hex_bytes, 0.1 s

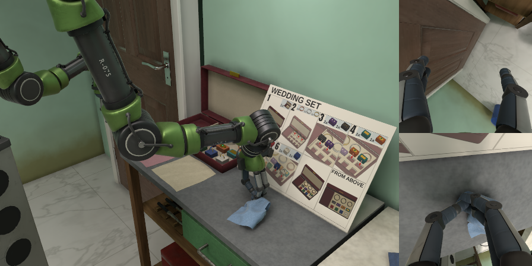R 144 699 892, 15 97 -20, 60 -25 -76, 0, tips 0 -2 142, 12 -1 145, -12 0 145. L -363 609 1396, 24 88 41, -44 48 -76, 126, tips 0 75 145, 12 -74 147, -12 -74 147. Camera 1514, -2 47 88, 100 4 0

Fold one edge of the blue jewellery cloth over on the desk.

800800800800800800FF1800800800800800800800800800800800800800800800000800800800800800800800800800
